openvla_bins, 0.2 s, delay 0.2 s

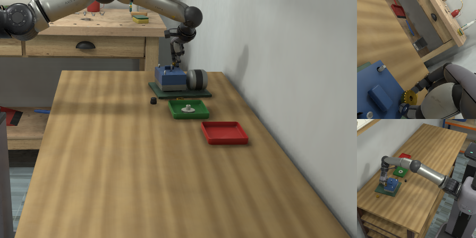R -9 -198 1888, -4 94 35, -34 -34 87, 11, tips 14 23 104, 13 54 105, 6 38 53, -8 35 47. Base. Camera 549, 4 -94 -34

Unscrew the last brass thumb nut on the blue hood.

128 128 128 128 128 128 0 128 128 128 128 128 128 128 128 128 128 128 128 128 128 128
